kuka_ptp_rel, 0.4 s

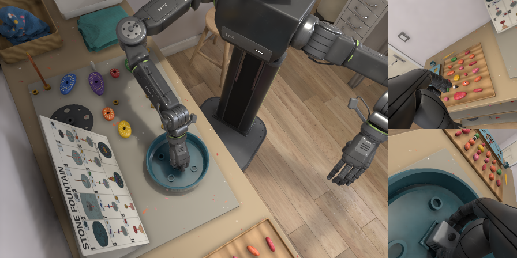R joints 80 21 -105 89 63 -46 18, 525 9 55, 4 -20 -98, 51 85 -16, 30, tips 13 17 104, 20 60 105, 5 60 105, -8 35 47, -18 35 43. L joints -59 75 86 126 85 -81 22, 379 424 324, 0 0 -100, -100 0 0, 81, tips 13 10 103, 18 -89 104, 3 -90 105, -11 -90 102, -24 -88 86. Torso joints 741. Base. Camera 884 227 1068, -43 -21 -88, -55 83 7

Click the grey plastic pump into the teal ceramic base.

R: PTP_REL {A1 -3.08, A2 4.47, A3 2.18, A4 0.99, A5 2.34, A6 8.07, A7 -3.28}
R: GRIP(15.0)
R: SET_index({index_x -0.3, index_y -1.2, index_z -0.1})
R: SET_ring({ring_x -0.9, ring_y 1.8, ring_z -0.6})
